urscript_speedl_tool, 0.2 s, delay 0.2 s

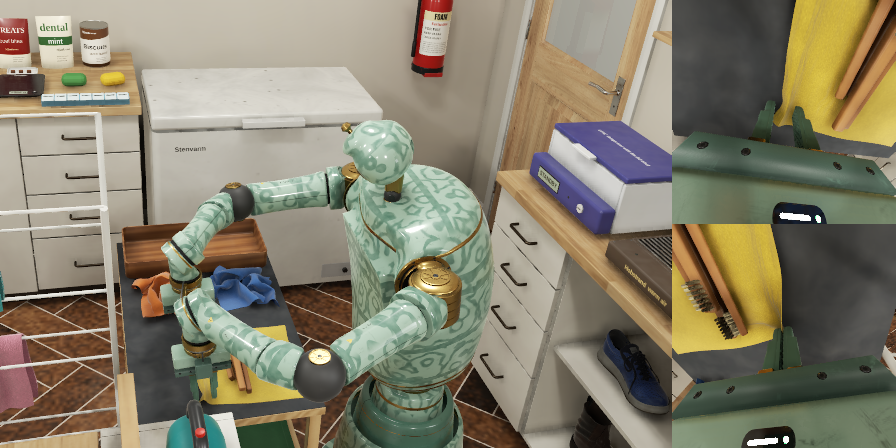R -231 1099 1381, 8 100 3, -95 8 -29, 2. L -177 1118 1203, 7 100 2, 96 -7 27, 26. Base. Camera 1132, 4 50 87, 100 -8 0

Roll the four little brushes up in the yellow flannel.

speedl(in_tool([0.000, 0.000, 0.000, 0.00, 0.00, 0.00]), a=5) # right
rq_move(248) # right
speedl(in_tool([-0.003, 0.016, 0.002, -0.03, 0.00, 0.00]), a=5) # left
rq_move(226) # left
set_base([0.000, 0.000, 0.00])
